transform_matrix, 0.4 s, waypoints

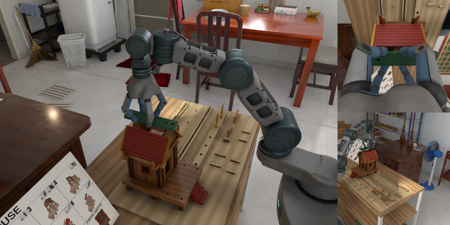R 655 70 328, 0 0 -100, -65 76 0, 52, tips 0 -34 156, 34 0 156, 0 36 157, -37 0 156. Base. Camera 290 747 870, 31 -76 -57, -93 -37 -2
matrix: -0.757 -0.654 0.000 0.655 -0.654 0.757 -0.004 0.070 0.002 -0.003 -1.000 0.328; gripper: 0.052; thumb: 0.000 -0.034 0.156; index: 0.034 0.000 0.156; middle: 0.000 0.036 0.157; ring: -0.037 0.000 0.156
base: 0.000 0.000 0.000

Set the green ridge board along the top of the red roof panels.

matrix: -0.758 -0.653 0.002 0.655 -0.653 0.758 -0.003 0.069 0.000 -0.004 -1.000 0.321; gripper: 0.037; thumb: 0.000 -0.020 0.150; index: 0.010 0.001 0.146; middle: -0.003 0.007 0.144; ring: -0.008 0.001 0.144
